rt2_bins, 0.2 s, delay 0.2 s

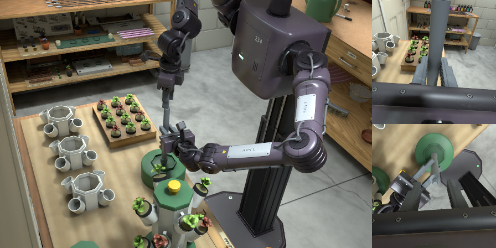R 441 -1 370, 0 0 -100, -65 -76 0, 44. L 441 -2 248, -2 -98 -18, -100 2 0, 20. Base. Camera 926 983 1138, -39 -68 -62, -89 44 8

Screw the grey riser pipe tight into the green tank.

0 128 127 111 128 127 191 160 128 128 128 128 128 128 252 128 128 128
